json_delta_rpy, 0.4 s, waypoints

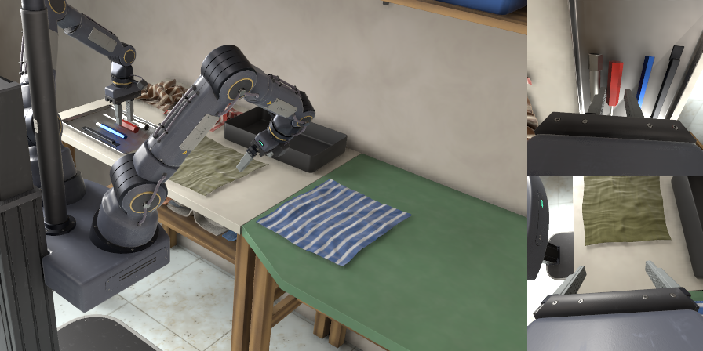R 446 -230 120, 0 54 -84, 100 0 0, 110. L 474 349 36, 0 0 -100, -100 0 0, 33. Base. Camera -753 -1172 919, 70 53 -49, 63 -77 7

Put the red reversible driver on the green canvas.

{"right": {"position": {"x": 0.0, "y": 0.1, "z": 0.0}, "rotation": {"roll": -0.1, "pitch": 0.0, "yaw": 0.0}}, "left": {"position": {"x": -0.7, "y": -0.2, "z": -16.6}, "rotation": {"roll": -0.5, "pitch": -0.1, "yaw": 0.5}}, "base": {"forward": 0.0, "left": -0.3, "turn_left": 0.0}}
